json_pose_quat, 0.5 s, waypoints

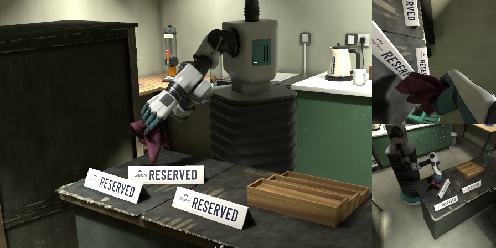R 420 -622 146, -39 -51 -76, 79 -61 1, 0, tips 16 36 122, 17 55 122, 6 46 62, -10 43 57, -22 42 52. Base. Camera 1980 -1078 600, -90 34 -26, 37 93 -5
{"arm": {"position": [0.420, -0.622, 0.146], "rotation": [0.154, 0.844, 0.411, -0.309], "gripper": 0.000, "thumb": [0.016, 0.036, 0.122], "index": [0.017, 0.055, 0.122], "middle": [0.006, 0.046, 0.062], "ring": [-0.010, 0.043, 0.057], "little": [-0.022, 0.042, 0.052]}, "base": [0.000, 0.000, 0.000]}

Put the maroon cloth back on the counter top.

{"arm": {"position": [0.362, -0.632, 0.086], "rotation": [0.133, 0.866, 0.361, -0.318], "thumb": [0.020, 0.071, 0.104], "index": [0.023, 0.026, 0.106], "middle": [0.006, 0.045, 0.063], "ring": [-0.010, 0.043, 0.055], "little": [-0.022, 0.042, 0.051]}, "base": [0.000, 0.000, -0.001]}
